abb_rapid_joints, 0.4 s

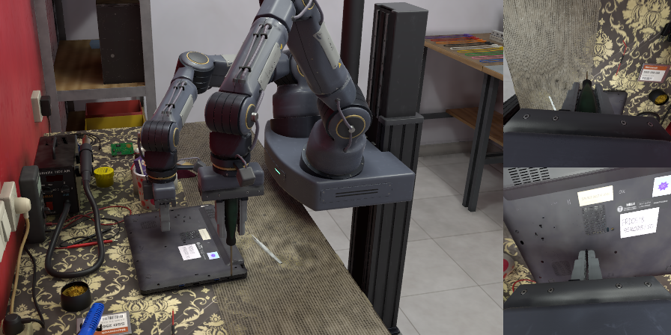R joints -22 91 50 49 -71 78 -113, 494 206 47, 0 0 -100, 0 100 0, 4. L joints -4 31 -60 88 15 60 36, 397 509 194, 0 0 -100, 100 0 0, 26. Torso joints 497. Base. Camera 588 1452 747, -22 -89 -41, -97 23 1
T_ROB_R: MoveAbsJ [-22.4,91.5,50.3,48.5,-71.2,78.5,-112.8], vmax, fine, tool0;
T_ROB_R: g_MoveTo 3.6;
T_ROB_L: MoveAbsJ [-4.1,31.0,-59.7,87.7,15.4,60.3,36.4], vmax, fine, tool0;
T_ROB_L: g_MoveTo 26.2;
Set_torso [497.5];
Set_base [0.0,0.0,0.0];

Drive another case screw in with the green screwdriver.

T_ROB_R: MoveAbsJ [-22.8,89.1,49.0,52.5,-72.8,77.2,-108.8], vmax, fine, tool0;
T_ROB_R: g_MoveTo 5.9;
T_ROB_L: MoveAbsJ [-4.2,31.0,-59.8,87.7,15.3,60.3,36.4], vmax, fine, tool0;
T_ROB_L: g_MoveTo 0.0;
Set_base [-0.1,0.0,0.0];
